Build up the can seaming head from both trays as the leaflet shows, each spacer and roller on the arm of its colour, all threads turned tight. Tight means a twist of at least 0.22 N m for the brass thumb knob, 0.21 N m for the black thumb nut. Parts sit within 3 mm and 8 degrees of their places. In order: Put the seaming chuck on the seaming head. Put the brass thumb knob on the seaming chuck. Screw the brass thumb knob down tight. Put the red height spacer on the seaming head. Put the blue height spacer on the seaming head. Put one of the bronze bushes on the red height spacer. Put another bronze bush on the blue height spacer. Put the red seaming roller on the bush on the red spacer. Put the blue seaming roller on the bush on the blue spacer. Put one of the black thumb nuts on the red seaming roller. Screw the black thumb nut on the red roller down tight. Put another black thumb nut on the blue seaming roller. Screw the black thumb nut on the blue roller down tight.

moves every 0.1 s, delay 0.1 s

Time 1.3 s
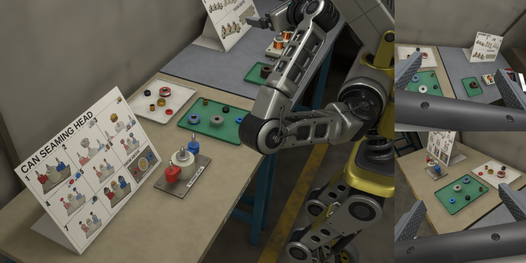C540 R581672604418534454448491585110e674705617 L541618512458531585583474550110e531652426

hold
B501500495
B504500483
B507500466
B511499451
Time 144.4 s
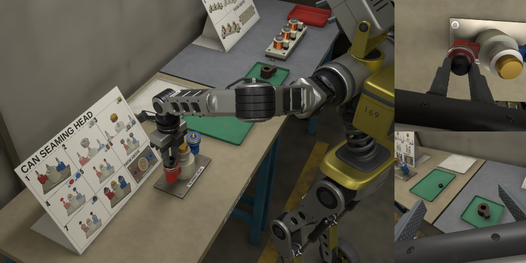C540 R613672623407534487483491598110e705705601 L475722476500600499578500563027e527639434

L498501502500556500500
L499501502501556500500
L499501502501556500500
L499501502501556500500
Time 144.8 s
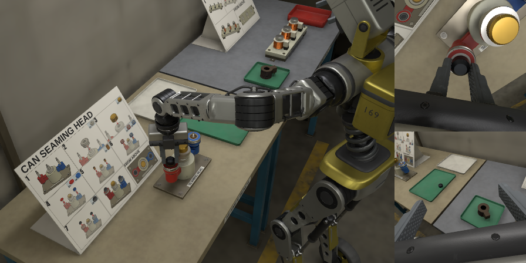C540 R613672623407534487483491598110e705705601 L474722475500600500599500485027e527643432

L500501502500556500500
L500501502500556500500
L500501502501556500500
L501501502501556500500
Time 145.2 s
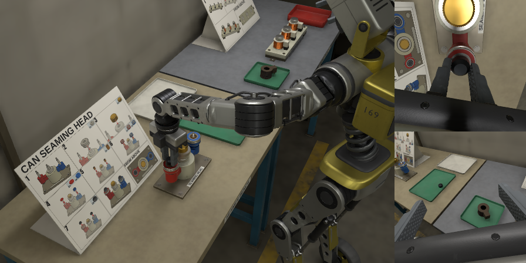C540 R613672623407534487483491598110e705705601 L474722476500600499556499417027e527646431

L501501502500556500500
L501501501500556500500
L501501501500555500500
L501501501500545500500
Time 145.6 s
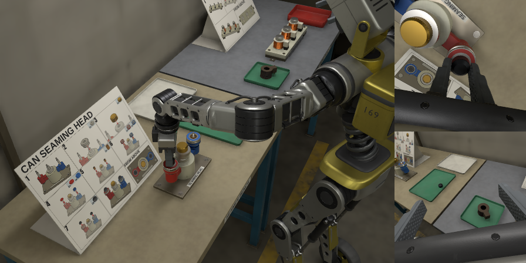C540 R613672623407534487483491598110e705705601 L474722476499600500476500403027e527648430

L501501500500523499500
hold
hold
L501501500500500500510
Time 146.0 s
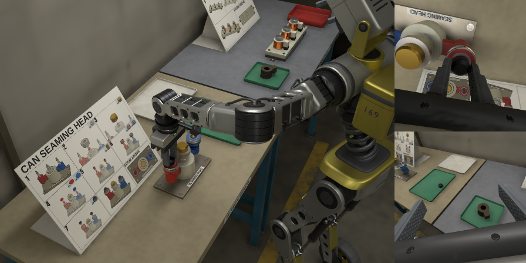C540 R613672624407534487483491598110e705705601 L474722476500600500448500415027e527648430

L501501500500500500509
hold
hold
L499500500500497500500
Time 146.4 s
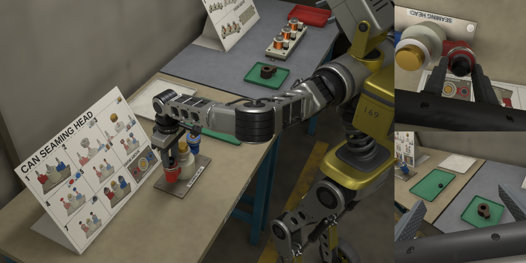C540 R613672623407534487483491598110e705705601 L474722476500600500448500415036e527648430

L500500500500479500500
L500500500500458500500
L500500500500448500500
L500500500500445500500
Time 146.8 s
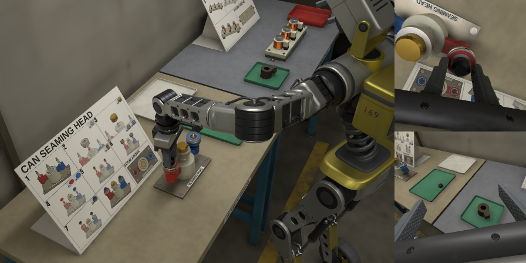C540 R613672623407534487483491598110e705705601 L474722476500600500487500401036e527647431

L500499500500445500500
L500499500500445500500
L500500500500445500500e500498501
L499500500501445500500
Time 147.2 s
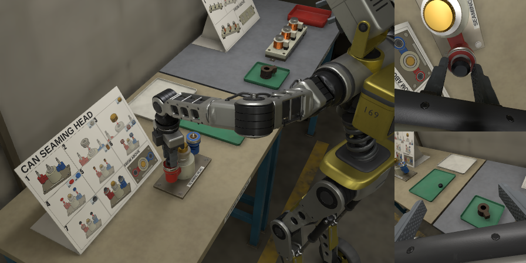C540 R613672623407534487483491598110e705705601 L474722476500600499564499423036e526645432

L500500500501445500500
L500500500500445500500
L500500500500445500500
L500500500500445500500
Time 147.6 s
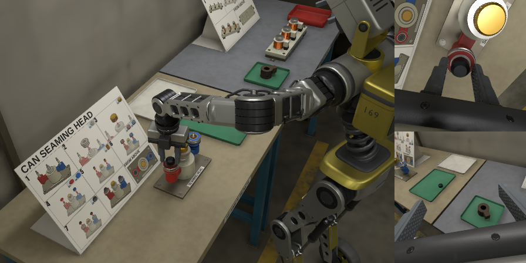C540 R613672623407534487483491598110e705705601 L474722476500600500600500496036e527642433

L500500500500445500500
L500500500500445500500
L500500500500445500500
L500500500500445500500
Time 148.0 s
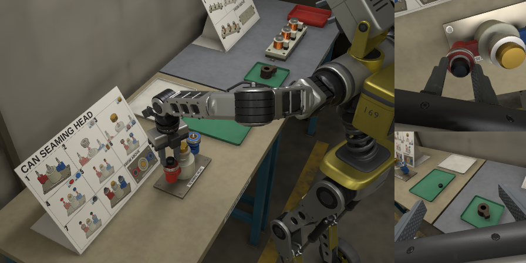C540 R613672623407534487483491598110e705705601 L474722476500600500578500563036e526639435

L500500500500445500500
L500500500500446500500
L500500500500446500500
L500499500500445500500
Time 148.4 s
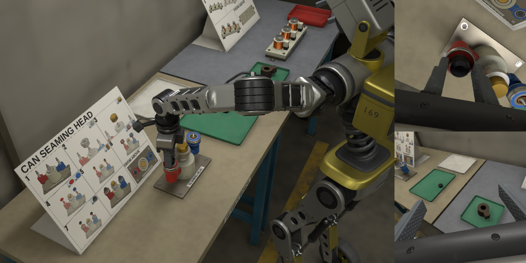C540 R613672623407534487483491598110e705705601 L474722476500600500496500600036e526633439

L500499500500445500500
L500500500500445500500
L499500500500445500500
L499500500501445500500
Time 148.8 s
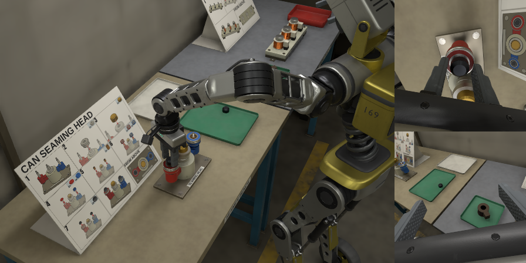C540 R613672623407534487483491598110e705705601 L474722476500600500424500565036e526627445

L500500500501445501500
L500500500500445500500
L500499500500445500500
L500499500500448500500e499490519
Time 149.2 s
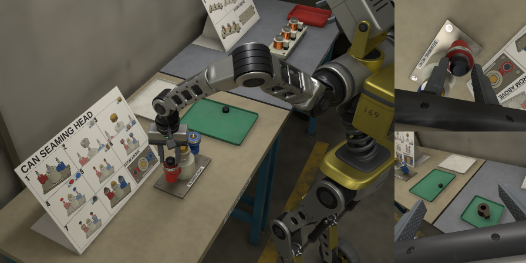C540 R613672623407534487483491598110e705705601 L474722476500600500401500487036e525621454

L500500500500466500500
hold
hold
L500500500501500500464
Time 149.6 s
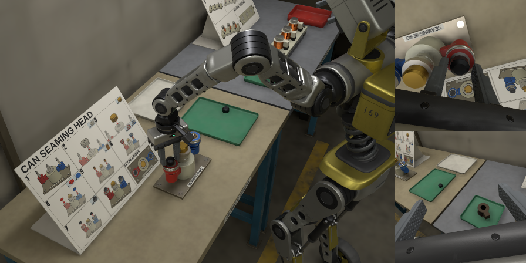C540 R613672623407534487483491598110e705705601 L474722476500600500414500449036e525620457

hold
hold
hold
L499500499499503500500
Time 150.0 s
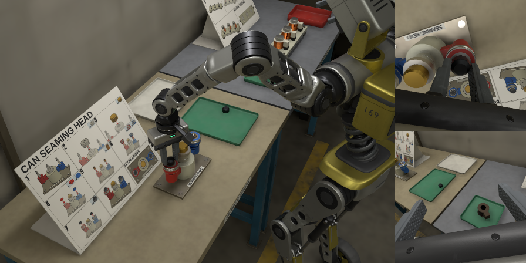C540 R613672624407534487483491598110e705705601 L474722476500600501414500448027e525620457

L499500499499521500500
L499500499500543500500
L499500499500553500500
L499500499500555501500
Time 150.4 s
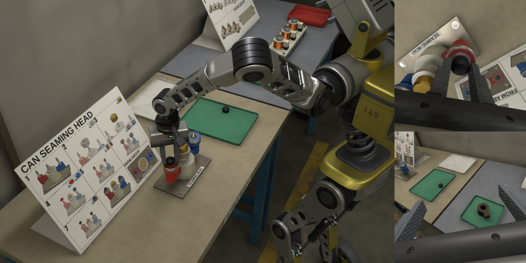C540 R613672624407534487483491598110e705705601 L474722476501600500400501497027e526623451

L499500499500556501500
L499500499499556501500
L498500499499556501500
L498500499500556501500
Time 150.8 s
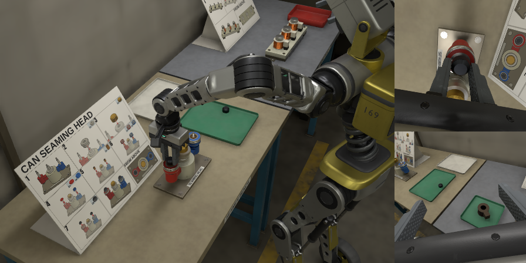C540 R613672623407534487483491598110e705705601 L475722476500600500423500564027e526628445

L498501499500556500500
L498501500500556500500
L498501500500556501500
L498501500500556501500
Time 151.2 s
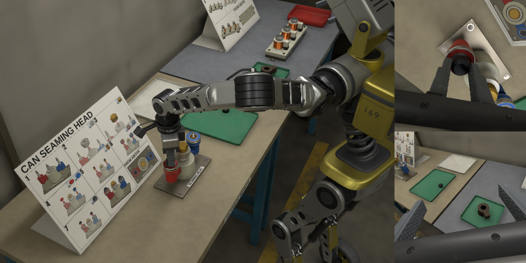C540 R613672623407534487483491598110e705705601 L475722476501600500506500600027e526635438

L498501501500556501500
L498501501500556501500
L498501501501556500500
L498501502501556500500
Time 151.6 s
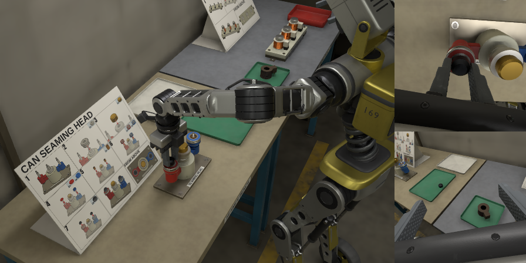C540 R613672623407534487483491598110e705706601 L475722476501600500577500563027e527640434

L498501502501556501500
L499501502501556501500
L499501502500556500500
L499501502500556500500
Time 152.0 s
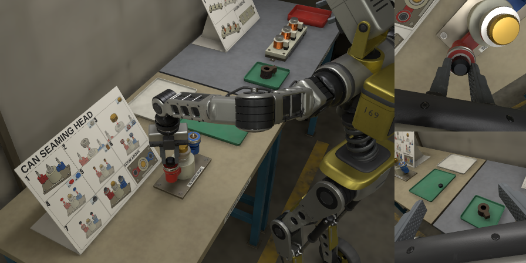C540 R613672623407534487483491598110e705706601 L474722475500600499599500486027e527643432

L500501502501556500500
L500501502501556500500
L500501502500556500500
L501501502500556500500
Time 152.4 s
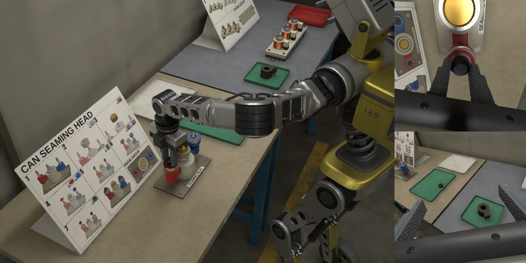C540 R613672623407534487483491598110e705706601 L474722476500600499557500418027e527646431

L501501502500557500500
L501501501500557500500
L501501501500556500500
L501501501500553499500
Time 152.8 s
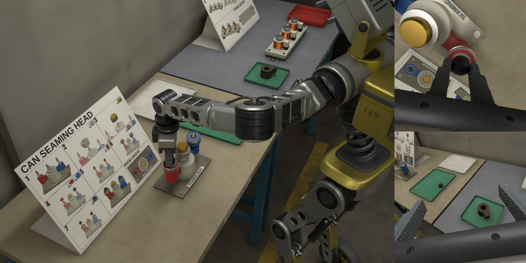C540 R613672624407534487483491598110e705705601 L474722476499600500476500403027e527648430

L501501501500534499500
L501501500500513500500
hold
hold
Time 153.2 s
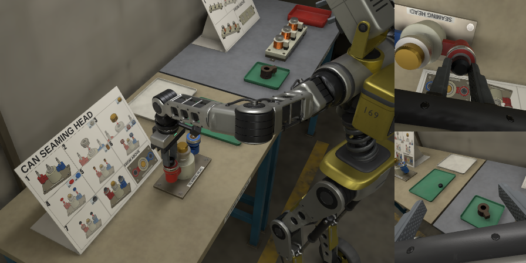C540 R613672624407534487483491598110e705705601 L474722476499600500448500415027e527648430

L501501500500500499510
L501501500500500499509
hold
hold
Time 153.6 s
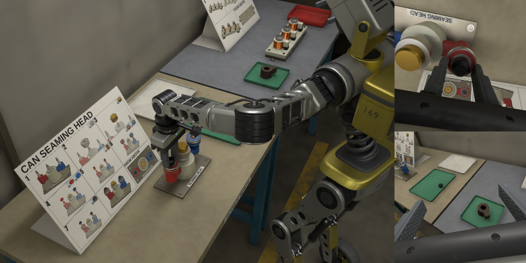C540 R613672623407534487483491598110e705706601 L474723476500600500448500415036e527649430

L500500500500497500500
L500500500500479500500
L500500500500458500500
L500500500500448500500
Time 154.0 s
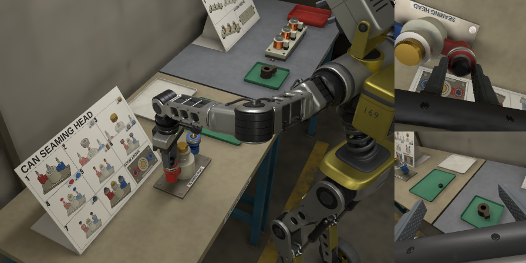C540 R613672623407534487483491598110e705705601 L474723476500600500477500403036e527648430

L499500500500446500500
L500499500500445500500
L500499500500445500500e500497501
L500500500500445500500
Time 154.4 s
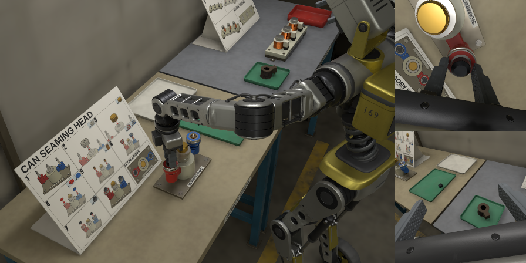C540 R613672624407534487483491598110e705705601 L474722476500600500555500417036e527646431

L500501500500445500500
L500500500500446500500
L500500500500446500500
L499499500500445500500
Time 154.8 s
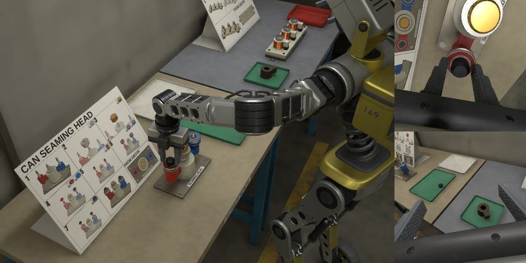C540 R613672623407534487483491598110e705705601 L474723476500600500596500474036e526644432

L499499500500445500500
L500500500500446500500
L500500500500446500500
L500500500500445500500
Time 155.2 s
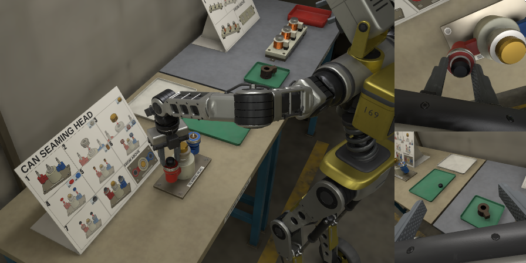C540 R613672623407534487483491598110e705705601 L474723476500600500579500561036e526640435

L500500500500445500500
L500500500500446500500
L500500500500446500500
L500500500500445500500
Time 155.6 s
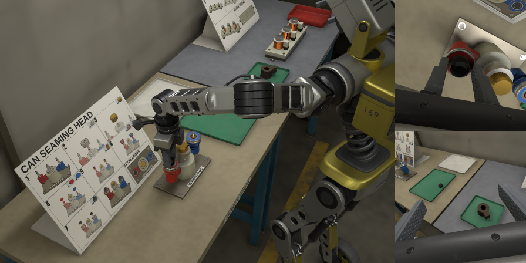C540 R613672623407534487483491598110e705705601 L474723476501600500509500600036e526635438

L500500500500445501500
L500500500500446501500e501490508
L500499500500448500500
L500499500501466500500
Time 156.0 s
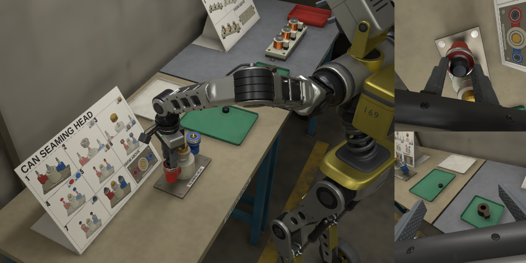C540 R613672623407534487483491598110e705706601 L474723476500600500434500575036e526631442

L500500500500487500500
hold
L500500500500500500464
hold
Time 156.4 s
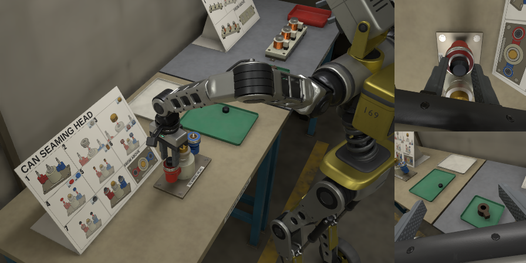C540 R613672623407534487483491598110e705705601 L474723476500600500425500567035e526630443

hold
hold
L499500500500503500500
L499500500500520500500
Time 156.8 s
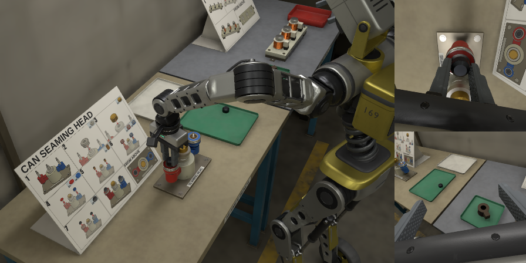C540 R613672623407534487483491598110e705705601 L474723476500600500426500568027e526630442

L499500500500539500500
L499500501500549500500
L499500501500551500500
L499500501500552500500
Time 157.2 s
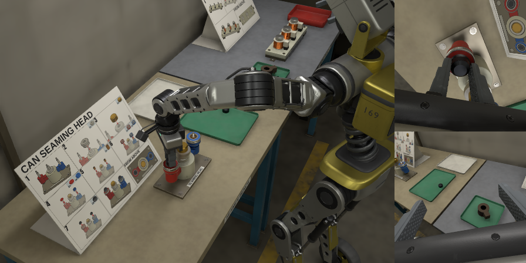C540 R613672623407534487483491598110e705706601 L474723476500600500483500599027e526635438

L499500500500552500500
L499500501500551501500
L499500501500551501500
L499500501500552500500
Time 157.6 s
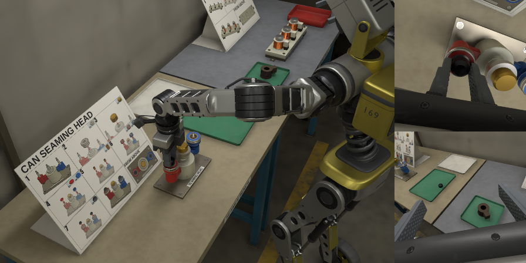C540 R613672623407534487483491598110e705706601 L474723476500600500556500583027e526639435

L499500501500552500500
L499500501500552500500
L499500501501552500500
L499500501501551500500
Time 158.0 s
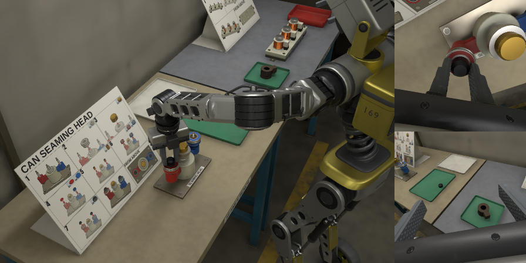C540 R613672623407534487483491598110e705706601 L474723476500600500598500520027e526642433

L499500501500551500500
L500500501500552500500
L500501501501552500500
L499501500500552500500
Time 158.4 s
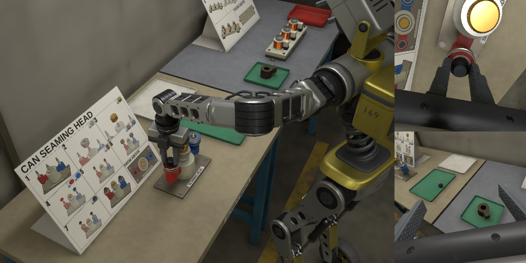C540 R613672624407534487483491598110e705705601 L474723476500600500585500447027e527645432

L499501500500550500500
L499501501500536500500
L499500501500520500500
L499500501500509500500
